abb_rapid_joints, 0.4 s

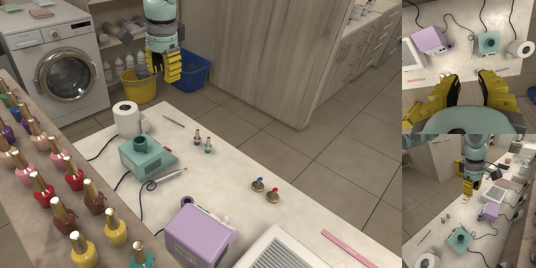R joints -45 22 -16 12 -13 -39 -156, 432 433 421, 0 0 -100, 71 -71 0, 35. Torso joints 890. Camera 354 1017 732, -3 -76 -65, -100 0 5
MoveAbsJ [-45.4,22.3,-16.1,11.9,-13.4,-38.9,-155.8], vmax, fine, tool0;
g_MoveTo 34.7;
Set_torso [889.9];

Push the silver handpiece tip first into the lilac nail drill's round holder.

MoveAbsJ [-46.4,22.2,-15.5,12.2,-13.1,-39.2,-156.1], vmax, fine, tool0;
g_MoveTo 32.9;
Set_torso [864.6];
